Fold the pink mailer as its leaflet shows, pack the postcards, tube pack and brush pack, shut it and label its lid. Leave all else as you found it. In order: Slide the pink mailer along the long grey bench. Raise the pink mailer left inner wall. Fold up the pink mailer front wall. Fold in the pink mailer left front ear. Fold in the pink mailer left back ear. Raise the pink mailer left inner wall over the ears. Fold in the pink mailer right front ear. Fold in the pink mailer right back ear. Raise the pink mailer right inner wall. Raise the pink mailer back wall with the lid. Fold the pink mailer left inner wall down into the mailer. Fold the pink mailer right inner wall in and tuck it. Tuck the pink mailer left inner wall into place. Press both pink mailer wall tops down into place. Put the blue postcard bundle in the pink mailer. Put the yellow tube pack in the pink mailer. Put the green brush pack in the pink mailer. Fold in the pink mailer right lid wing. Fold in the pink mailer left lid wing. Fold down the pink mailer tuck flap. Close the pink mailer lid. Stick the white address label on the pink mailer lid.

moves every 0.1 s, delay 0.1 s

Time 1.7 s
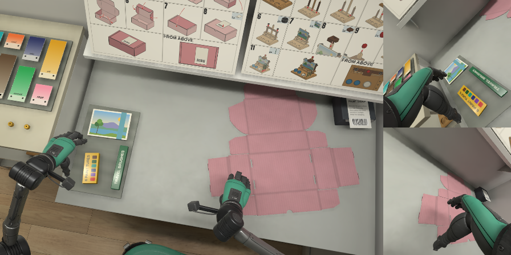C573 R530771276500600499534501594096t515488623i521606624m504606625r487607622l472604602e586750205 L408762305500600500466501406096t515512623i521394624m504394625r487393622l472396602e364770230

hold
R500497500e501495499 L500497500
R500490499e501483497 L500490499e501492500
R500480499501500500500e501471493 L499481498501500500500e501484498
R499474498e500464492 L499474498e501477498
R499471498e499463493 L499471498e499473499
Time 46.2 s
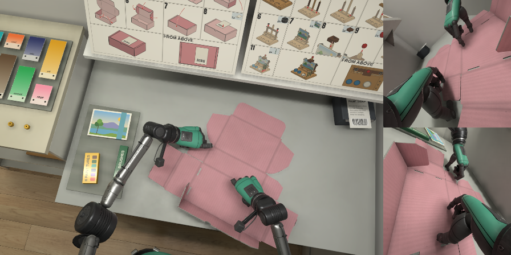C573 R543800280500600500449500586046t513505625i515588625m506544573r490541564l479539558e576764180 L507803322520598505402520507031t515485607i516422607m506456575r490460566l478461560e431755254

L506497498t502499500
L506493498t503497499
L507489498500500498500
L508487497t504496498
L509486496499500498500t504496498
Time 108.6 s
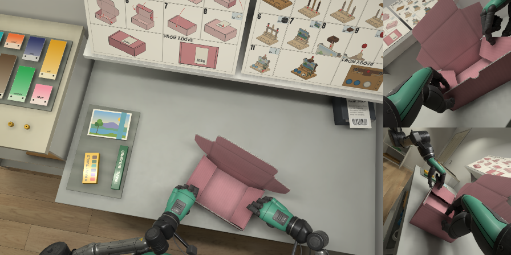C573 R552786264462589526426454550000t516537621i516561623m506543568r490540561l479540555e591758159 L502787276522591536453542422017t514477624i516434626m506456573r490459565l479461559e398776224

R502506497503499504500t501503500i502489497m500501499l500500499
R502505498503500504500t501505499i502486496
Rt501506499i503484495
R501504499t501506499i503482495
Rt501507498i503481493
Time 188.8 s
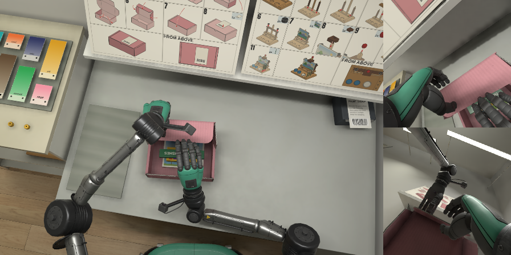C573 R493752308482502598499400502026t515526624i521567625m504567625r488568621l472570609e584765237 L480748328499599489492489401051t515487624i521421625m504421625r488420621l472418610e419730256

R557515481489491497500e566474468 L501504501
R558515483488490497500e563466463 Lt500496500
R557515488487488496500e558458459
R553515496487486495500e548454460
R536513519488483494500 L500502500t501496500
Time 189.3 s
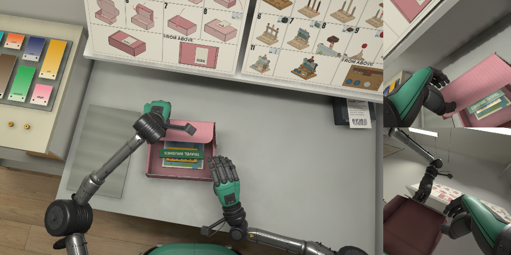C573 R520760297466523591491403522026t515526624i521567626m504567625r488568621l472570609e615750220 L481749328499599489492489401050t514486624i521421625m504421625r488420621l472418610e419730256

R517510542488481494500
R499507547490484494500
R489504537493489496500
R485501520496494498500
R487499507 L500501498
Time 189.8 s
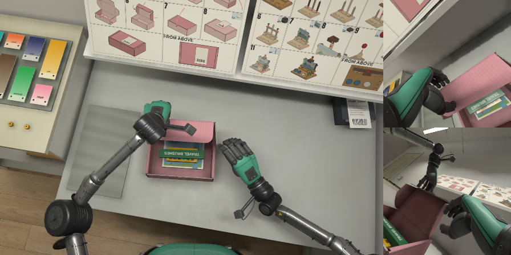C573 R526766312446543573474410534026t515526624i521567626m504567625r488568621l472570609e621740219 L481749328499599489492489401049t515485625i521421625m504421625r488420621l472418610e419731256

R491502496 L499504491
R495505490 L498508483
R498509486 L498512478e484507491
R499511485i499501499 L498514476
R498513485 L498517476502500500500
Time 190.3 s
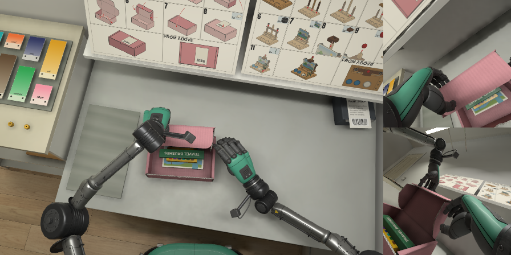C573 R523768310445544571473410535026t515526624i521567626m504567625r488568621l472570609e619741220 L480752322499599490492490401048t515484624i521421625m504421625r488420621l472418610e415733254

R498514486 L497519477506499500500t501499500
R499515487i501500501e500502498 L497519479511499500500t501500500
R499514490i501500501 L498517481515500499500
R499508495 L499511488511500499500
R499503498 Lt499500500
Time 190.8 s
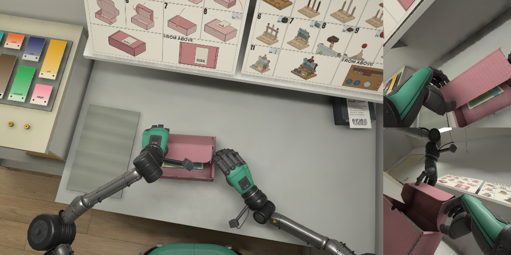C573 R522775303445544571473410535026t515526624i521567625m504567625r488568621l472570609e620743218 L479760311500600504492504400048t516484624i521421625m504421625r488420621l472418610e405739246

hold
hold
hold
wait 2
R499500501 Lt499500500
hold
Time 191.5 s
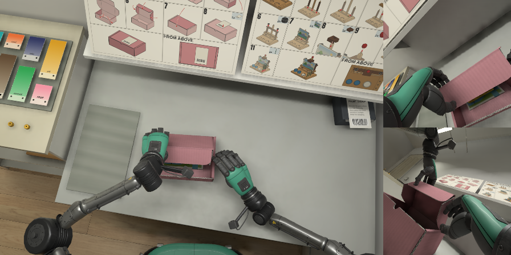C573 R522776302445544571473410535026t515526624i521567626m504567625r488568621l472570609e620743218 L479761310501600508493508401049t515485624i521421625m504421625r488420621l472418610e404739244

hold
hold
Re500503498
Ri499501500e500509492
Re499515488
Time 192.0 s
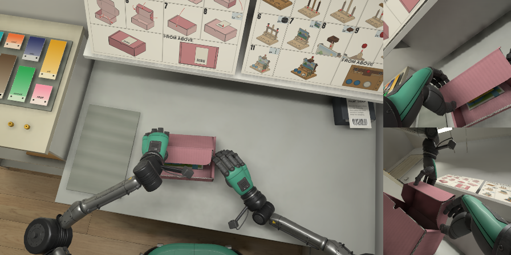C573 R522776303445544571473410535026t515526624i521567626m504567625r488568621l472570609e620744218 L479761310501600508493508401050t515486624i521421625m504421625r488420621l472418610e404739244

Ri500501500e498517486
R500500500e497517486
Ri501500500e496517486
Re496518486
Re495519486
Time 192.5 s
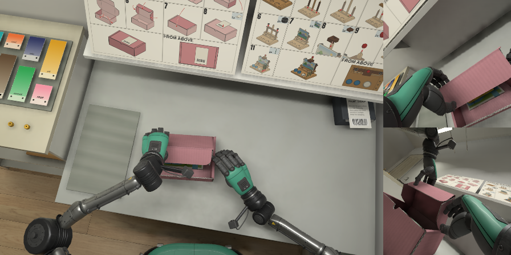C573 R522776303445544571473410535026t515526624i521567625m504567625r488568621l472570609e619752211 L479761310501600508493508401050t515486624i521421625m504421625r488420621l472418610e404739244

Re493519485
Re493516487 Lt500498500
R500500500
hold
hold
